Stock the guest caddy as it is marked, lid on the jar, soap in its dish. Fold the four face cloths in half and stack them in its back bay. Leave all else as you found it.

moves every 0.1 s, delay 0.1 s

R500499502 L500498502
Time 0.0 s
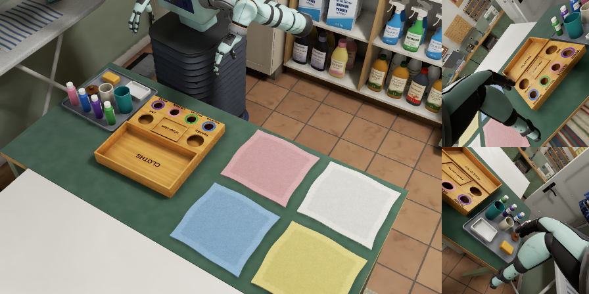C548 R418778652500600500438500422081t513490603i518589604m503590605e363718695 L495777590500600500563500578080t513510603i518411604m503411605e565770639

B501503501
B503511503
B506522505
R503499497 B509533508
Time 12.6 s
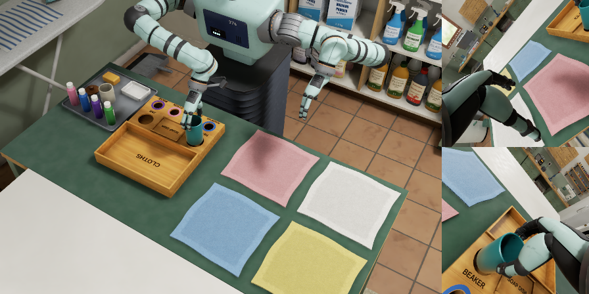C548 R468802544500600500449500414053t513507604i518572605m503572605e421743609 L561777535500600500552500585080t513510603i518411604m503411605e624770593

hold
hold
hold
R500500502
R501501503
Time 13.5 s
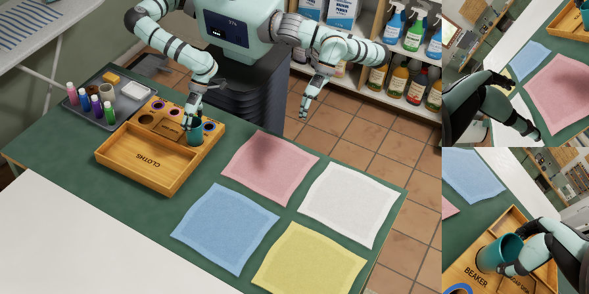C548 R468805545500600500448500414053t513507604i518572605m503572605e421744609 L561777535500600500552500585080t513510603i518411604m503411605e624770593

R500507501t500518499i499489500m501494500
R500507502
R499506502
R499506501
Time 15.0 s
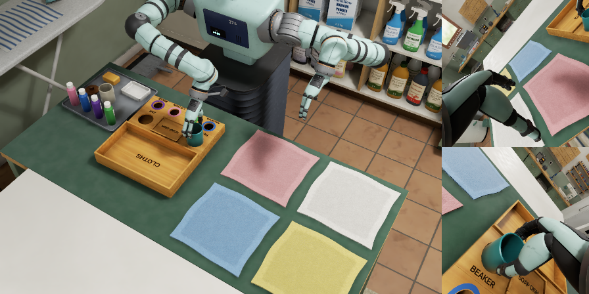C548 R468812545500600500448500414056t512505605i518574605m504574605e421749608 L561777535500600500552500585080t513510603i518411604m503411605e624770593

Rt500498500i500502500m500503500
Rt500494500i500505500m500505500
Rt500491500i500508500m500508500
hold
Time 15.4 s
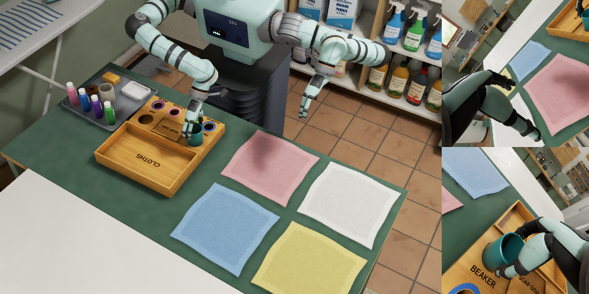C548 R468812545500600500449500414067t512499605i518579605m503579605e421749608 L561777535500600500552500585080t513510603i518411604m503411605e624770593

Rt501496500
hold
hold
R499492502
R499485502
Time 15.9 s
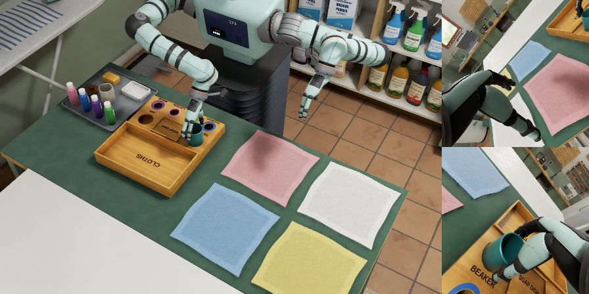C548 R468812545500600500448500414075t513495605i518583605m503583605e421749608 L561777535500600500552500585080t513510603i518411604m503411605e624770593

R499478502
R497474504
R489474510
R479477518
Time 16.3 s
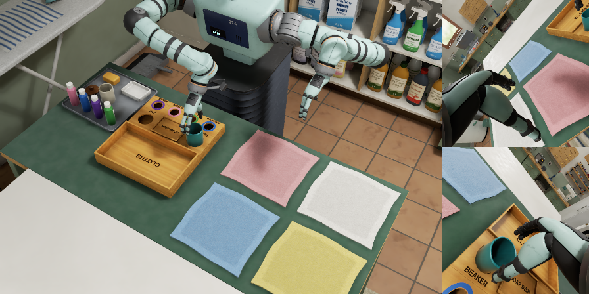C548 R467803546500600500449500414075t513495605i518583605m503583605e418742611 L561777535500600500552500585080t513510603i518411604m503411605e624770593

R469486525
R462495530e465496526
R460500533e463501530
R459500533e465502533
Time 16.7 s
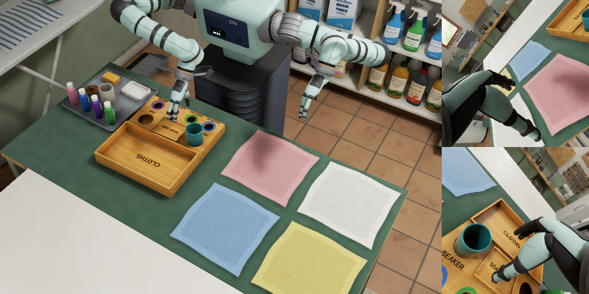C548 R452798556500600500449500414075t513495605i518583605m503583605e402739622 L561777535500600500552500585080t513510603i518411604m503411605e624771593

R460499532
R460500533
R460500533
R460500533
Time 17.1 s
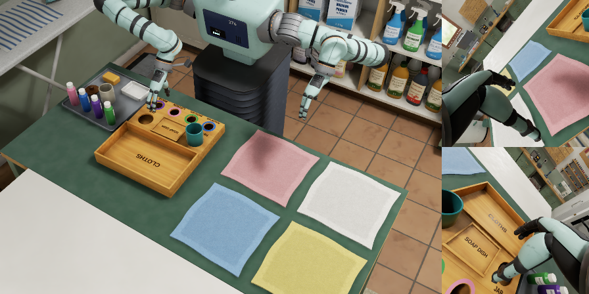C548 R434798569500600499449500414075t513495605i518583605m503583605e388739640 L561777535500600500552500585080t513510603i518411604m503411605e624771593

R459500533
R460499532
R461499532
R461499532
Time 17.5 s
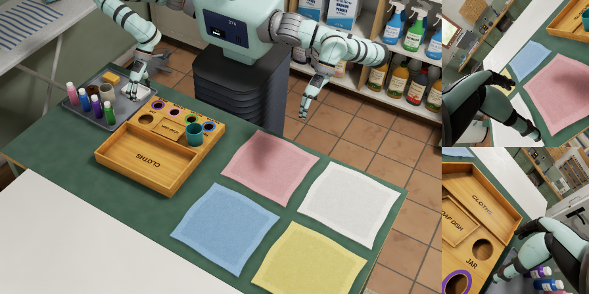C548 R415798583500600500449500414075t513495605i518583605m503583605e379739662 L561777535500600500552500585080t513510603i518411604m503411605e624771593

R460499532
R460500532
R461500532
R462500531
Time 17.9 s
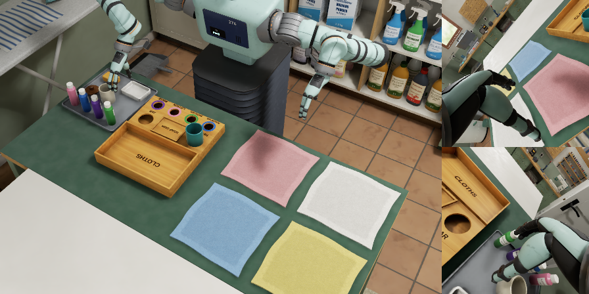C548 R397799596500600500449500414075t513495605i518583605m503583605e377740685 L561777535500600500552500585080t513510603i518411604m503411605e624771593

R465504528
R470510524
R480517516
R491521508
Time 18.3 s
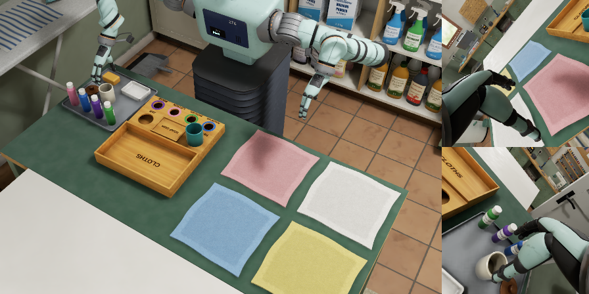C548 R382803606500600500449500414075t513495605i518583605m503583605e380741698 L561777535500600500552500585080t513510603i518411604m503411605e624770593

R497521503
R499519501
R501518501
R501517502
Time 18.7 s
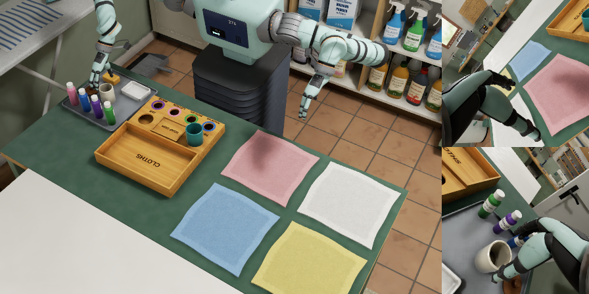C548 R380812607500600500449500414075t513495605i518583605m503583605e379744697 L561777535500600500552500585080t513510603i518411604m503411605e624770593

R500515501
R500512501
R501506501
hold
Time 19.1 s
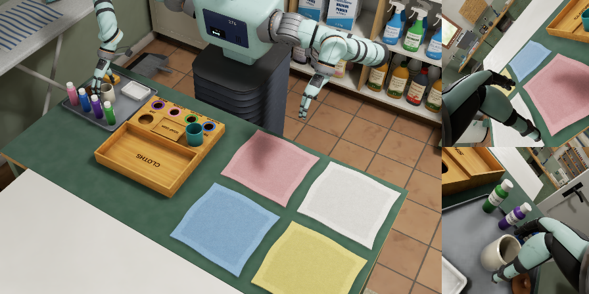C548 R380819608500600500448501414075t513495605i518583605m503583605e378746695 L561777535500600500552500585080t513510603i518411604m503411605e624771593

hold
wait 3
R500498500
hold
hold
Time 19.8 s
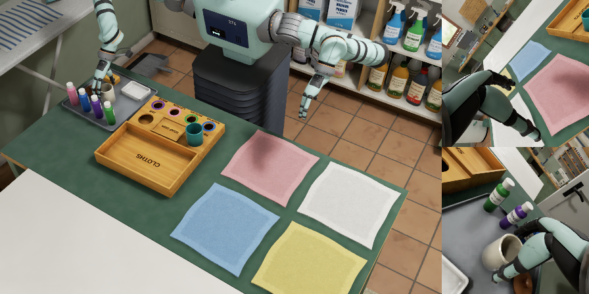C548 R381819607500600500448500414075t513495605i518583605m503583605e378746695 L561777535500600500552500585080t513510603i518411604m503411605e624770593

hold
Rt500504500i500495500m500495500
hold
Rt500504500i500496500m500495500
Rt500503500i500496500m500495500
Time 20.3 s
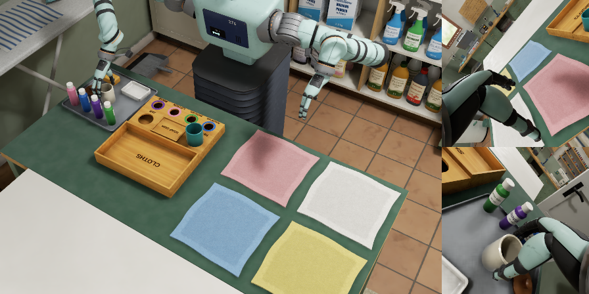C548 R381819607500600500449500414066t513499605i518578605m504578605e378746695 L561777535500600500552500585080t513510603i518411604m503411605e624770593

Rt500504500i500495500m500495500
Rm500495500
Rt500503500i500496500m500495500
Rt500503500i500495500m500495500
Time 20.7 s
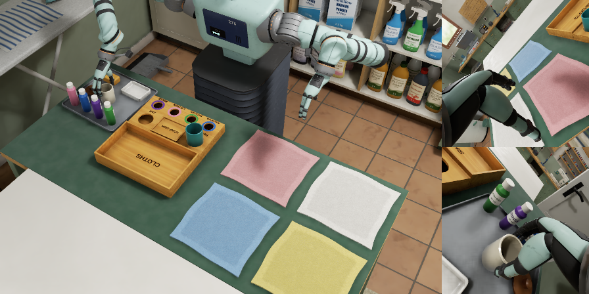C548 R381819607500600500449500414057t513503605i518573605m504572605e378746695 L561777535500600500552500585080t513510603i518411604m503411605e624770593

Rt500503500i500495500m500495500
Rt500503500i500495500m500495500
Rt500503500i500495500m500495500
Rt500502500i500498500m500499500
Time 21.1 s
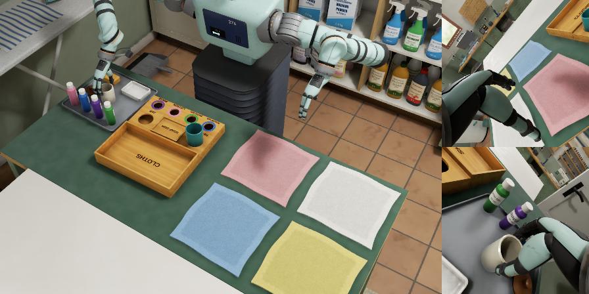C548 R381819607500600500449500414050t513505605i518568606m504567606e378746695 L561777535500600500552500585080t513510603i518411604m503411605e624770593

Rt500510499i500495499m500498499
Rt500518499i500491499m500496499
Rt501520498i500489498m500494498
Rt501520498i500486498m500491498
hold
Ri499486498
Rt501520498
R500495501
R500490501
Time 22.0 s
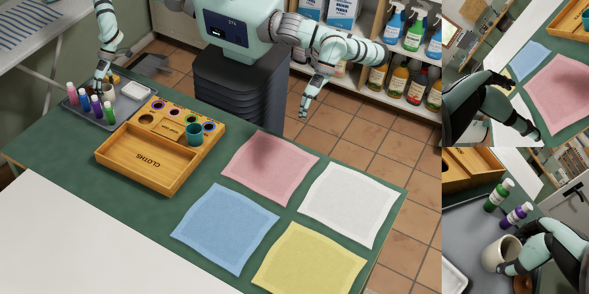C548 R381819607500600500449500414047t513507605i518567605m503566605e378746695 L561777535500600500552500585080t513510603i518411604m503411605e624771593

R501483501
R501477501
R502472500
R503470498
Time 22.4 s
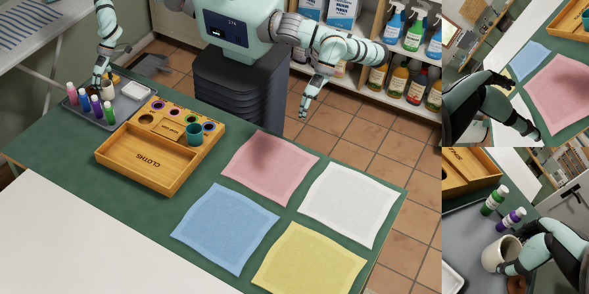C548 R381811607500600500449500414047t513506605i518567605m503566605e379743697 L561777535500600500552500585080t513510603i518411604m503411605e624770593

R510475491
R520482482e495496479
R527490476e493497468
R531495473
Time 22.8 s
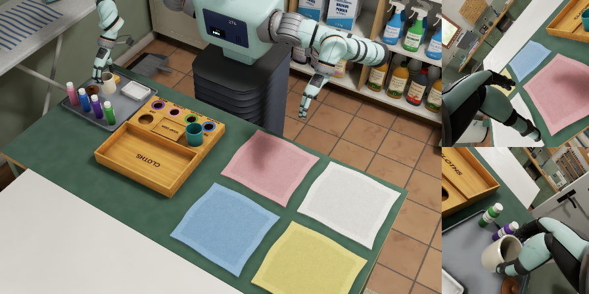C548 R387802602500600500448500414047t513506605i518567605m503566605e378741690 L561777535500600500552500585080t513510603i518411604m503411605e624771593

R532498471
R532499471
R532498472
R533498472
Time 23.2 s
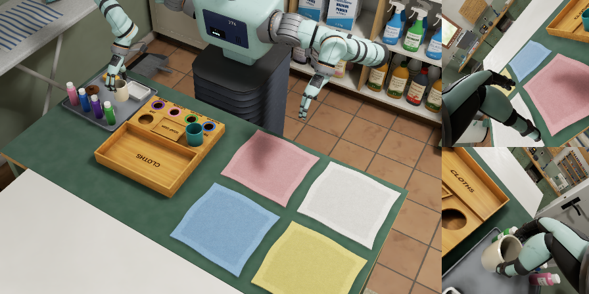C548 R402802589500600501448501414047t513506605i518567605m503566605e377742670 L561777535500600500552500585080t513510603i518411604m503411605e624771593

R533498472
R532499472
R527503475
R521510482
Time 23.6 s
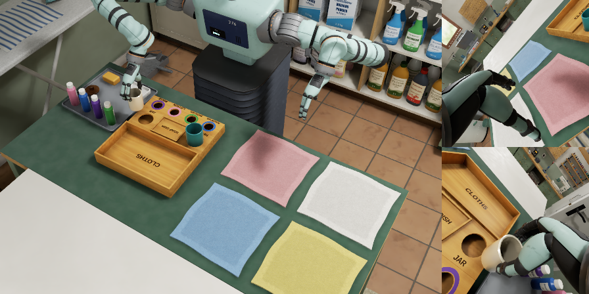C548 R417802577500600501448501414047t513506605i518567605m503566605e381742651 L561777535500600500552500585080t513510603i518411604m503411605e624771593

R513513490
R506512497
R501508500
R500503501
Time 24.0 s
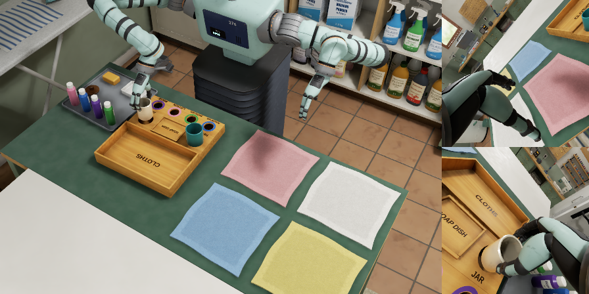C548 R422808572500600500448500414047t513506605i518567605m503566605e383745645 L561777535500600500552500585080t513510603i518411604m503411605e624771593

hold
hold
R498499501
R497501501
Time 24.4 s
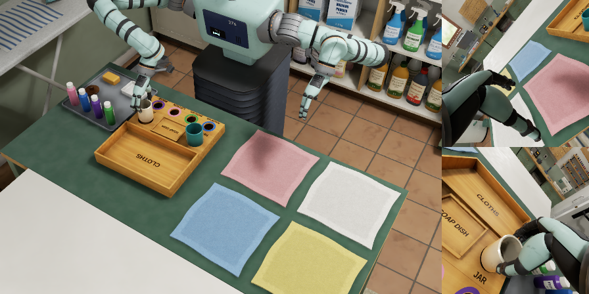C548 R422809572500600500449500414047t513506605i518567605m503566605e383746645 L561777535500600500552500585080t513510603i518411604m503411605e624771593

R498503501
R500505501
R500507502
R500507502
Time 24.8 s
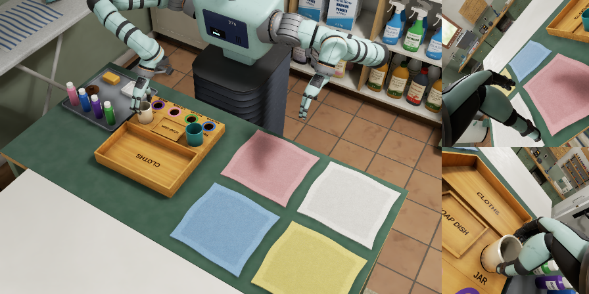C548 R421812572500600500448500414047t513506605i518567605m503566605e383748644 L561777535500600500552500585080t513510603i518411604m503411605e624771593

R500507501
R500507501
R500507502
R500506502
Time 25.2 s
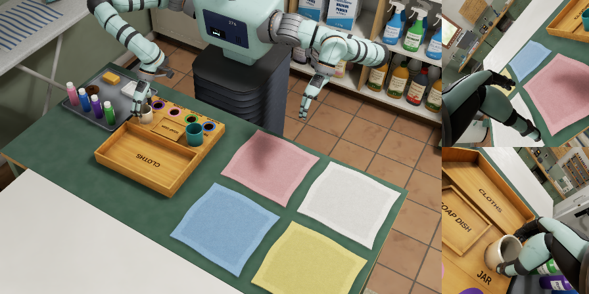C548 R422815572500600500449500414047t513506605i518567605m503566605e383750644 L561777535500600500552500585080t513510603i518411604m503411605e624771593

R500506501
R500506501
hold
hold
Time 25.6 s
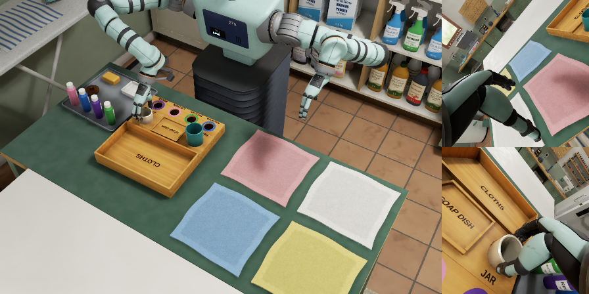C548 R422818572500600500449500414047t513507605i518567605m503566605e383751643 L561777535500600500552500585080t513510603i518411604m503411605e624771593

R500500502t500516499i500490499m501495500
Rt500505500i500497500m500498500
Rt500499500i500501500m500501500
Rt500499500i500501500
Rt500498500i500501500m500502500
Rt500498500i500502500m500502500
Rt500494500i500507500m500507500
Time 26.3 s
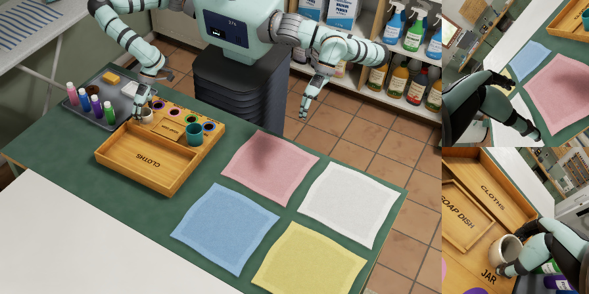C548 R422818572500600500449500414052t513504605i518569605m503569605e383752643 L561777535500600500552500585080t513510603i518411604m503411605e624771593

Rt500491500i500513500m500513500
Rt500494500i500510500
Rt500498500
hold
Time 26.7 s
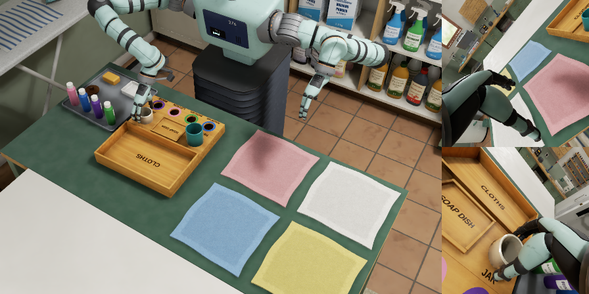C548 R422818572500600500449500414072t513496605i518581605m503581605e383752643 L561777535500600500552500585080t513510603i518411604m503411605e624771593

hold
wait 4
R499498501
R499493501
R500488501
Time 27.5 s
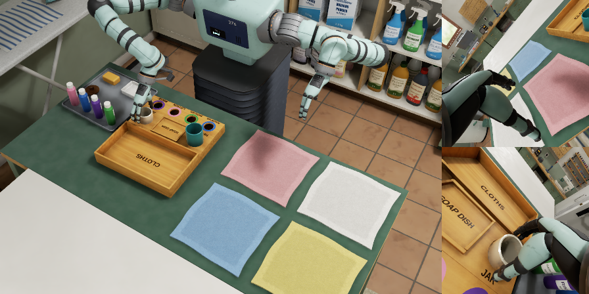C548 R421817572500600500449500414072t513497605i518581605m503582605e383751643 L561777535500600500552500585080t513510603i518411604m503411605e624771593

R500483501
R500479502
R500481502
R500487501
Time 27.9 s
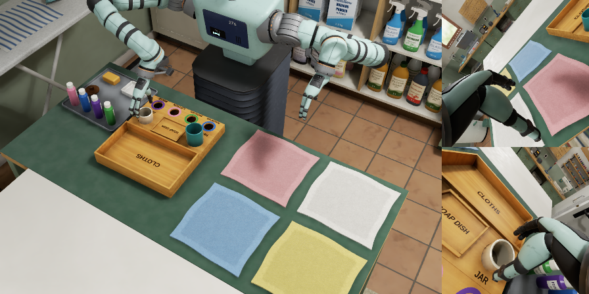C548 R422810572500600500449500414072t513497605i518581605m503582605e383746645 L561777535500600500552500585080t513510603i518411604m503411605e624771593

R500493501
R499497501
hold
hold
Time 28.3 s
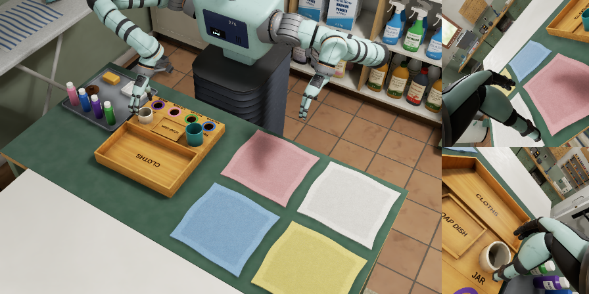C548 R421808572500600500449500414072t513497605i518581605m503582605e383746645 L561777535500600500552500585080t513510603i518411604m503411605e624771593

hold
hold
R500499502
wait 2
R496498506t500502500i500498500m500497500
R490496511t500507500i500492500m500492500
R484494518t500511500i500488500m500488500
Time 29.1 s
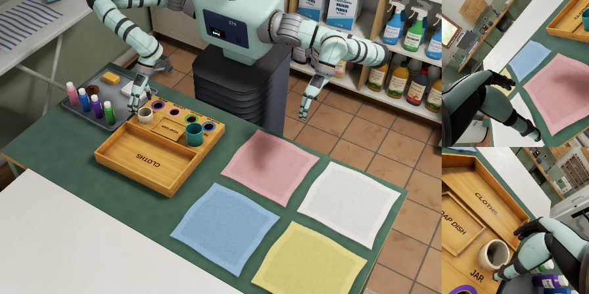C548 R419808574500600500448500414066t513499605i518578605m503579605e382745648 L561777535500600500552500585080t513510603i518411604m503411605e624771593

R478493524t500510500i500489500m500488500
R473492529t500509500i500494500m500493500
R468492533t500508500i500495500m500495500
R465496534t500502500i500496500m500497500
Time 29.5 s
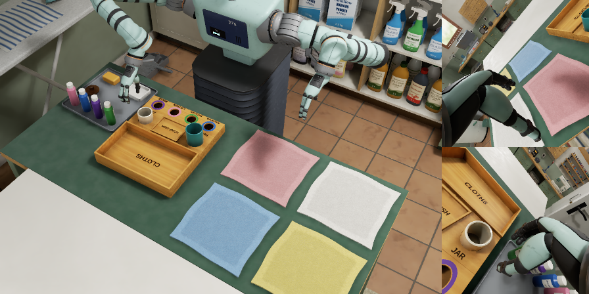C548 R407805586500600500449500414044t513511605i518568605m503567605e377743666 L561777535500600500552500585080t513510603i518411604m503411605e624771593

R464499534t500502500
R463501533
R463502532t500508498i500495499m500497499
R463503531t500502500i500498500m500499500
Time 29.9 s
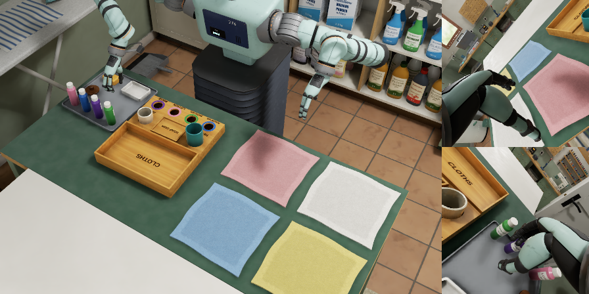C548 R390806599500600500449500414037t513514605i518564605m503565605e377743688 L561777535500600500552500585080t513510603i518411604m503411605e624771593

R463503531i500501500
R463503532
R464504531t500499500
R467508528
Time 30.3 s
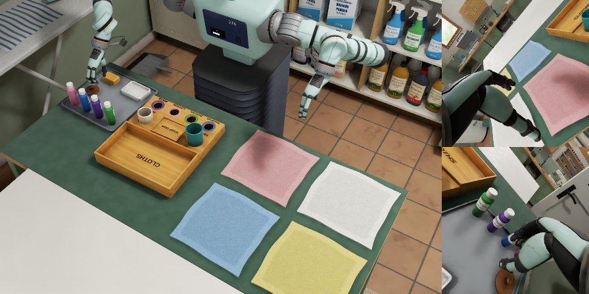C548 R373808612500600500449500414037t513514605i518564605m503564605e381742704 L561777535500600500552500585080t513510603i518411604m503411605e624771593

R472512525
R481517517
R489521510
R495520505
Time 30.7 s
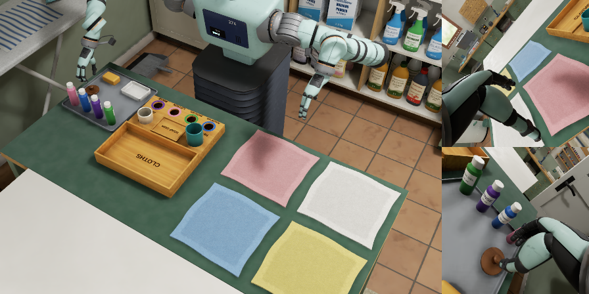C548 R363816620500600500449500414037t513514605i518564605m503564605e383742707 L561777535500600500552500585080t513510603i518411604m503411605e624771593

R499518502
R501517501
R501515501
R501513501
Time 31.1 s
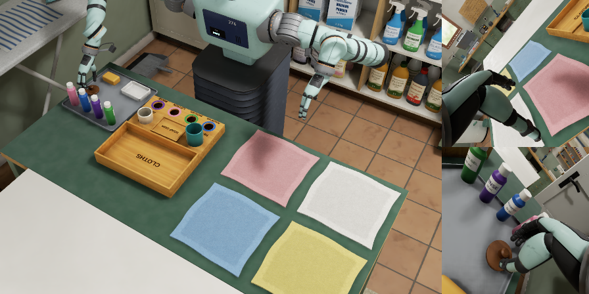C548 R363824620500600500449500414037t513514605i518564605m503564605e381744705 L561777535500600500552500585080t513510603i518411604m503411605e624771593

R501511500
R500506501
hold
hold
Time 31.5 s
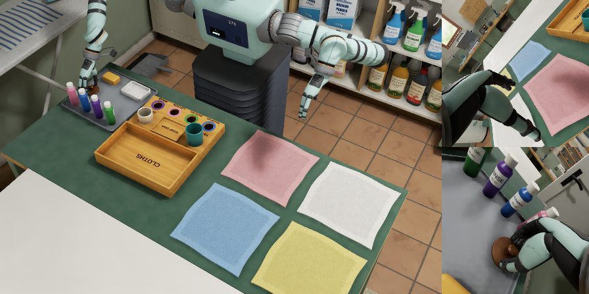C548 R363828620500600500449500414037t513514605i518564605m503564605e380746704 L561777535500600500552500585080t513510603i518411604m503411605e624771593

hold
R501499500
Rt500503500i500497500m500497500
Rt500505500i500495500m500495500
R501498500t500506500i500495500m500495500
Rt500505500i500495500m500495500
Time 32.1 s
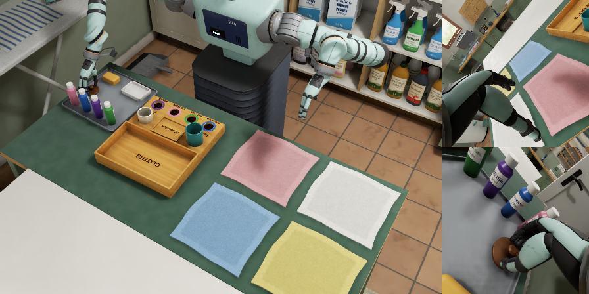C548 R363828620500600500449500414031t513517605i518561605m503561605e380746703 L561777535500600500552500585080t513510603i518411604m503411605e624771593

Rt500505500i500495500m500495500
Rt500505500i500495500m500495500
Rt500505500i500495500m500495500
Rt500505500i500495500m500495500
